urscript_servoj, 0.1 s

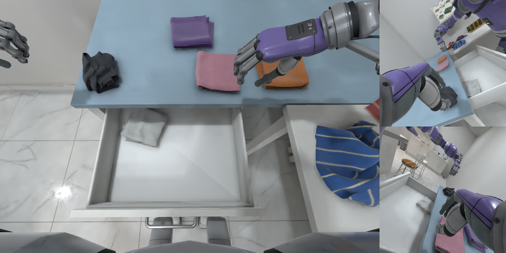R joints 93 74 -69 126 115 -52 -45, 381 -138 951, 2 21 -98, 10 97 21, 27, tips 15 26 124, 21 68 125, 4 68 125, -12 69 121. L joints 93 87 -65 87 -39 83 94, 412 381 982, 4 -26 -97, -13 96 -26, 34, tips 15 -22 124, 21 -71 125, 4 -71 125, -12 -72 122. Torso joints 396. Base. Head 0 69. Camera 153 0 1249, 36 0 -93, 0 -100 0
servoj([1.6190, 1.2983, -1.1965, 2.2017, 2.0019, -0.9019, -0.7856]) # right
rq_move(183) # right
set_thumb([0.015, 0.026, 0.124]) # right
set_index([0.021, 0.068, 0.125]) # right
set_middle([0.004, 0.068, 0.125]) # right
set_ring([-0.012, 0.069, 0.121]) # right
servoj([1.6215, 1.5127, -1.1344, 1.5137, -0.6892, 1.4538, 1.6371]) # left
rq_move(164) # left
set_thumb([0.015, -0.022, 0.124]) # left
set_index([0.021, -0.071, 0.125]) # left
set_middle([0.004, -0.071, 0.125]) # left
set_ring([-0.012, -0.072, 0.122]) # left
set_torso([0.396])
set_base([0.000, 0.000, 0.0000])
set_head([-0.0010, 1.2002])

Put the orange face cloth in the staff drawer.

servoj([1.6264, 1.3243, -1.2075, 2.0481, 2.1541, -0.9812, -1.0088]) # right
rq_move(182) # right
set_ring([-0.012, 0.068, 0.121]) # right
servoj([1.6206, 1.5118, -1.1354, 1.5133, -0.6903, 1.4531, 1.6365]) # left
set_thumb([0.014, -0.021, 0.125]) # left
